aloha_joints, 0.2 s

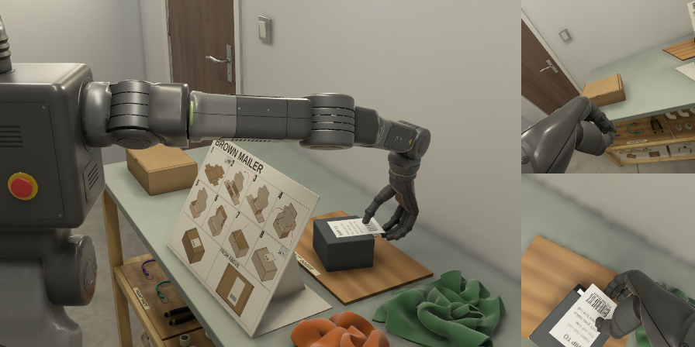R joints 51 85 -77 50 112 -68 30, 277 -691 911, -13 63 -77, 30 -71 -63, 45, tips 15 17 124, 21 77 125, 4 77 125, -12 78 122, -27 79 109. L joints 59 40 -64 85 87 -50 -8, 535 104 971, -9 -28 -96, -71 69 -14, 0, tips 14 -40 123, 22 -48 125, 4 -49 125, -13 -51 122, -28 -53 109. Torso joints 379. Base. Camera -972 -466 1571, 92 3 -39, 3 -100 -1
[1.031, 0.695, -1.109, 1.485, 1.514, -0.868, -0.134, 0.00, 0.014, -0.040, 0.123, 0.022, -0.048, 0.125, 0.004, -0.049, 0.125, -0.013, -0.051, 0.122, -0.028, -0.053, 0.109, 0.883, 1.491, -1.341, 0.870, 1.950, -1.179, 0.527, 0.46, 0.015, 0.017, 0.124, 0.021, 0.077, 0.125, 0.004, 0.077, 0.125, -0.012, 0.078, 0.122, -0.027, 0.079, 0.109, 0.379, 0.000, 0.000, 0.000]

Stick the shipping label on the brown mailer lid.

[1.031, 0.695, -1.109, 1.485, 1.514, -0.868, -0.134, 0.00, 0.014, -0.043, 0.122, 0.023, -0.051, 0.125, 0.004, -0.049, 0.124, -0.013, -0.051, 0.122, -0.028, -0.053, 0.109, 0.862, 1.530, -1.349, 0.967, 1.951, -1.138, 0.581, 0.46, 0.015, 0.018, 0.124, 0.021, 0.077, 0.125, 0.004, 0.077, 0.125, -0.012, 0.077, 0.122, -0.027, 0.079, 0.109, 0.379, 0.000, 0.000, 0.000]
